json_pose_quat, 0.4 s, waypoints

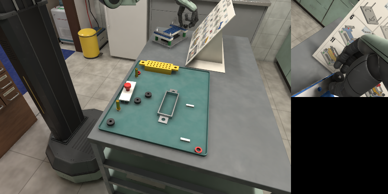R 567 515 971, 0 0 -100, 98 21 0, 32, tips 20 31 149, 31 83 149, 8 82 150, -13 48 80. Camera 703 -604 1370, -24 70 -68, 94 34 1
{"arm": {"position": [0.567, 0.515, 0.971], "rotation": [0.000, -0.628, -0.778, -0.002], "gripper": 0.032, "thumb": [0.020, 0.031, 0.149], "index": [0.031, 0.083, 0.149], "middle": [0.008, 0.082, 0.150], "ring": [-0.013, 0.048, 0.080]}}

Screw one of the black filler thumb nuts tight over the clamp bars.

{"arm": {"position": [0.568, 0.513, 0.971], "rotation": [0.000, -0.599, -0.801, -0.002], "gripper": 0.033, "thumb": [0.020, 0.030, 0.149], "middle": [0.008, 0.083, 0.150]}}
